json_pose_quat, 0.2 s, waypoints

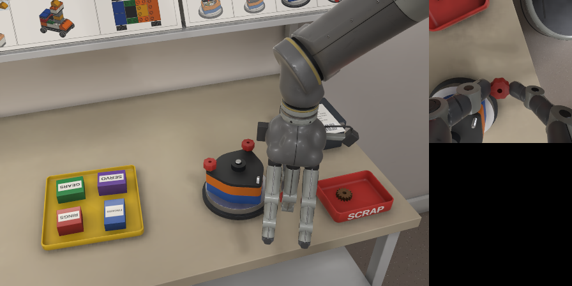R 483 146 891, 1 0 -100, -95 32 -1, 21, tips 0 -24 176, 30 111 168, 0 20 178, -30 111 168. Base. Camera -134 397 1514, 78 -14 -61, -18 -98 0
{"arm": {"position": [0.483, 0.146, 0.891], "rotation": [0.003, -0.584, 0.812, -0.001], "gripper": 0.021, "thumb": [0.000, -0.024, 0.176], "index": [0.030, 0.111, 0.168], "middle": [0.000, 0.020, 0.178], "ring": [-0.030, 0.111, 0.168]}, "base": [0.000, 0.000, 0.000]}

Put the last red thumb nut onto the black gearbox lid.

{"arm": {"position": [0.483, 0.146, 0.929], "rotation": [0.000, -0.584, 0.812, 0.000], "gripper": 0.006, "thumb": [0.000, -0.021, 0.175], "index": [0.030, 0.110, 0.168], "middle": [0.000, 0.013, 0.176], "ring": [-0.030, 0.110, 0.168]}}
